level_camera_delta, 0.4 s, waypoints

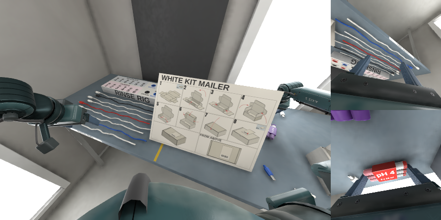R 584 431 498, 24 88 40, -87 1 49, 105. L -297 298 265, -6 87 49, -99 0 -11, 83. Base. Camera 449, 0 66 75, 100 0 0

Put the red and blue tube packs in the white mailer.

R500450500500500500496 L500501500500500500500 B499500500
